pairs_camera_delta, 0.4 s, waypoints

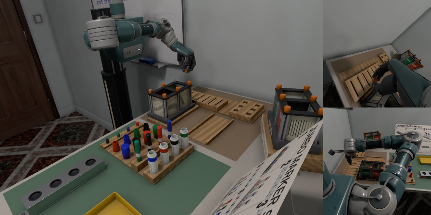R 120 -187 1043, 9 88 46, 96 5 -27, 8, tips 15 36 124, 24 59 126, 7 59 125, -10 42 57, -21 41 52. Base. Camera 490, -8 -88 -46

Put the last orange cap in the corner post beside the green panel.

position x=-58 y=+22 z=-42 rotation rx=-0.6 ry=-6.2 rz=-2.9 grip=-8 thumb thumb_x=+1 thumb_y=+7 thumb_z=-2 index index_x=-1 index_y=-4 index_z=-1 middle middle_x=+0 middle_y=-3 middle_z=-1 ring ring_x=+0 ring_y=+1 ring_z=-1 little little_x=+1 little_y=+0 little_z=+0 | base forward=+0 left=+0 turn_left=+0.0
